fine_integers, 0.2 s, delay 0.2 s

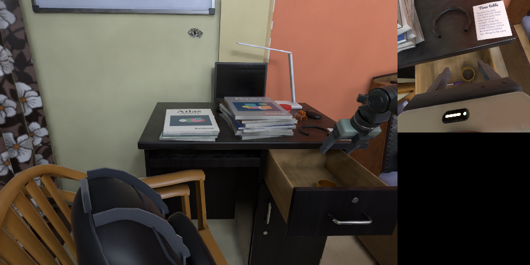R 799 144 183, 56 1 -83, 1 -100 0, 80. Camera 61 640 545, 93 -3 -38, -3 -100 1
79900,14351,18341,-29985,-114,-9178,7976

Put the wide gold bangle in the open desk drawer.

79924,14345,20337,-30066,-107,-8925,7976
